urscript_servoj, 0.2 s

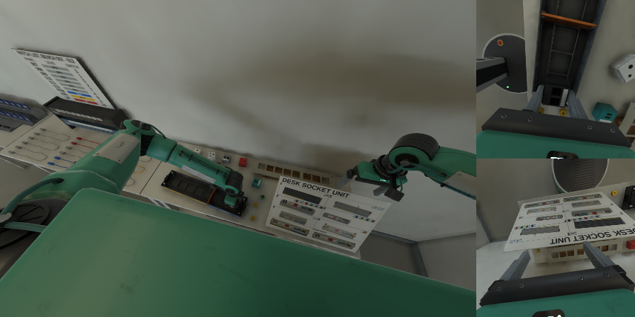R joints 86 70 -100 125 -99 80 -125, 449 -333 343, -1 0 -100, 0 100 0, 110. L joints 63 29 -115 106 52 -63 -5, 393 104 77, 0 0 -100, 99 -12 0, 47. Torso joints 876. Base. Head 14 55. Camera 125 16 856, 55 14 -82, 24 -97 0
servoj([1.4974, 1.2258, -1.7374, 2.1752, -1.7242, 1.3935, -2.1776]) # right
rq_move(0) # right
servoj([1.0932, 0.5127, -2.0143, 1.8507, 0.9123, -1.0972, -0.0920]) # left
rq_move(146) # left
set_torso([0.876])
set_base([0.000, 0.000, 0.0000])
set_head([0.2457, 0.9616])

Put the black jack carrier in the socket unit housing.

servoj([1.0680, 0.4940, -2.0207, 1.8074, 0.8920, -1.0780, -0.1015]) # left
rq_move(169) # left
